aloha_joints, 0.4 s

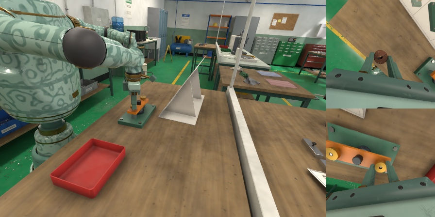R joints 94 22 -103 101 -122 92 41, 435 -61 87, 0 0 -100, 21 -98 0, 29. L joints 74 73 -74 126 93 -98 -81, 438 337 143, 33 8 -94, 25 -97 0, 35. Torso joints 355. Base. Camera 523 -742 425, 6 89 -46, 100 -4 6
[1.285, 1.269, -1.289, 2.207, 1.627, -1.718, -1.419, 0.32, 1.632, 0.379, -1.798, 1.763, -2.137, 1.605, 0.710, 0.26, 0.355, 0.000, 0.000, 0.000]

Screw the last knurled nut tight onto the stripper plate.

[1.286, 1.271, -1.288, 2.210, 1.628, -1.719, -1.417, 0.23, 1.531, 0.394, -1.680, 1.769, -2.270, 1.734, 1.568, 0.17, 0.355, 0.000, 0.000, 0.000]
